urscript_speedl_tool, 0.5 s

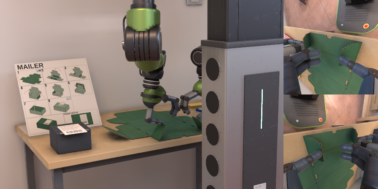R 177 430 1671, -45 87 -22, -77 -50 -39, 42, tips 0 -28 129, 12 31 131, -12 31 131. L 85 430 1627, 45 86 23, -77 50 -38, 41, tips 0 27 129, 12 -30 130, -12 -30 130. Base. Camera 492, -1 20 98, 100 3 0

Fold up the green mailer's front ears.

speedl(in_tool([0.000, -0.027, 0.046, 0.01, 0.01, 0.00]), a=5) # right
rq_move(155) # right
set_thumb([0.000, -0.005, 0.001]) # right
set_index([0.000, 0.000, 0.000]) # right
set_middle([0.000, 0.000, 0.000]) # right
speedl(in_tool([0.001, 0.024, 0.045, 0.00, 0.00, 0.00]), a=5) # left
rq_move(153) # left
set_thumb([0.000, 0.004, -0.001]) # left
set_index([0.000, 0.000, 0.000]) # left
set_middle([0.000, 0.000, 0.000]) # left
set_base([0.000, 0.000, 0.000])
